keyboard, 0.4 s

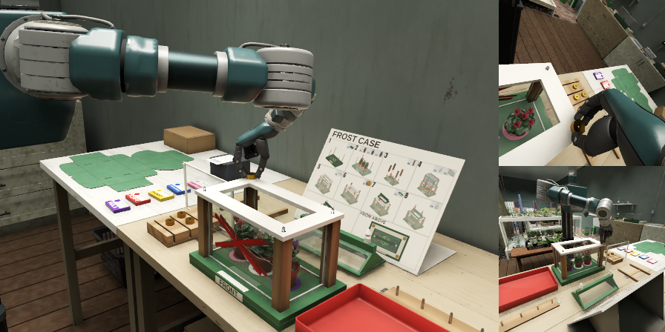R 10 353 1050, 1 100 1, -95 1 30, 17, tips 15 30 124, 24 63 126, 6 62 125, -10 41 58, -21 40 52. Base. Camera 565, 0 30 95, 100 -1 0

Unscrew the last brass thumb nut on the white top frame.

> s1 q49 x15 ring 0 1 -1 little 0 1 -1
